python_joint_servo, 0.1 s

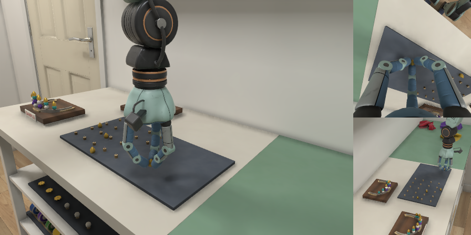R joints 15 28 127 6 18 -111, 357 -106 54, 1 -1 -100, -1 100 -1, 8, tips 0 -11 146, 11 6 146, -10 6 146. Torso joints 286. Base. Camera 57 -414 303, 72 60 -35, 65 -76 4
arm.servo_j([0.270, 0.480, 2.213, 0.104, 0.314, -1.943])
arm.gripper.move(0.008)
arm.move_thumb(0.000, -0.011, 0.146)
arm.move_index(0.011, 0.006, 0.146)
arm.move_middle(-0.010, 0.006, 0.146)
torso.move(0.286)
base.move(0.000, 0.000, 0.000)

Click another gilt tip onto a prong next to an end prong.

arm.servo_j([0.165, 0.453, 2.142, 0.043, 0.416, -1.833])
arm.gripper.move(0.000)
arm.move_thumb(0.000, -0.007, 0.144)
arm.move_index(0.005, 0.003, 0.143)
arm.move_middle(-0.004, 0.002, 0.143)
